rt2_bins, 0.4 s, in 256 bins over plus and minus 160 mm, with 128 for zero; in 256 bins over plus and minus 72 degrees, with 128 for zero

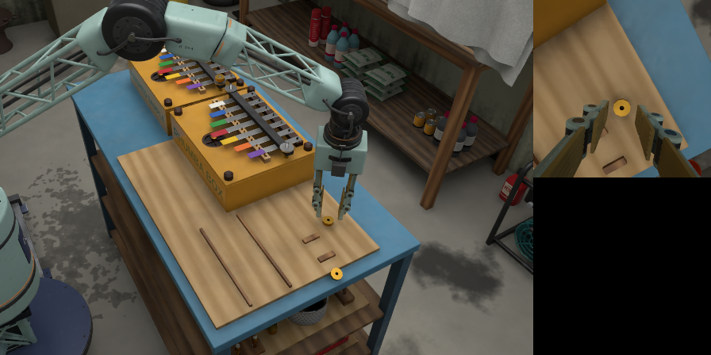R 873 -491 73, 0 0 -100, 78 -62 0, 45. Base. Camera 206 -1215 1072, 39 62 -68, 86 -51 3

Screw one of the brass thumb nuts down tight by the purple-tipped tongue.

0 128 128 111 128 128 128 190 128 128 128
